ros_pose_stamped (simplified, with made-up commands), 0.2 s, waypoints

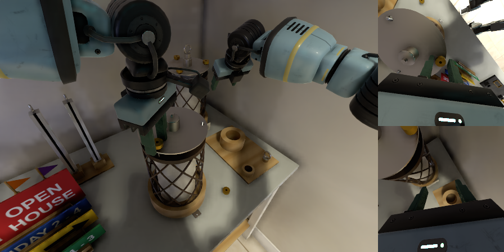R 735 -267 1036, 50 -1 -87, 10 -99 7, 68. L 448 -9 1087, 0 0 -100, -81 58 0, 34. Base. Head -12 41. Camera 179 -18 1357, 74 -16 -66, -21 -98 0
right_pose: {position: {x: 0.7346, y: -0.2674, z: 1.0363}, orientation: {x: 0.965, y: 0.057, z: 0.256, w: 0.022}}
right_gripper: {position: 0.0682}
left_pose: {position: {x: 0.4478, y: -0.0093, z: 1.0875}, orientation: {x: -0.457, y: 0.890, z: -0.001, w: 0.000}}
left_gripper: {position: 0.0335}
base: {forward: 0.0000, left: 0.0000, turn_left: 0.000}
head: {pan: -0.216, tilt: 0.717}

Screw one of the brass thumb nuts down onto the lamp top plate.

right_pose: {position: {x: 0.7347, y: -0.2673, z: 1.0364}, orientation: {x: 0.965, y: 0.057, z: 0.256, w: 0.022}}
left_pose: {position: {x: 0.4475, y: -0.0093, z: 1.0874}, orientation: {x: -0.586, y: 0.810, z: -0.001, w: 0.000}}
base: {forward: 0.0000, left: -0.0001, turn_left: 0.000}
